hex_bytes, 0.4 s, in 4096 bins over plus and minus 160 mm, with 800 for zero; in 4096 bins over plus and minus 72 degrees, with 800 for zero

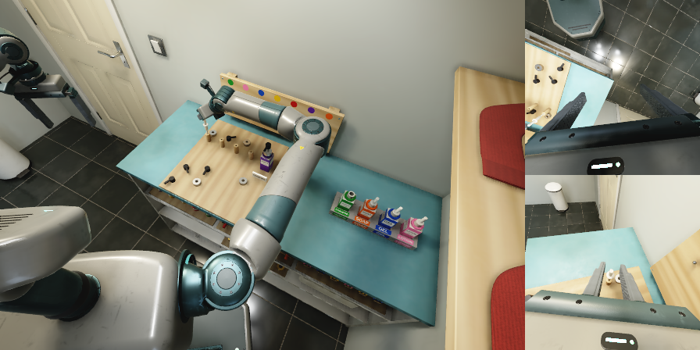R -229 710 803, -47 72 50, 73 0 69, 34. L -636 587 602, 0 100 0, -99 0 -11, 128. Base. Camera 894, 3 82 57, 100 -4 0

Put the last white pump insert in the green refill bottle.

6BD80193C800800800BC6800800800800800800000800800800
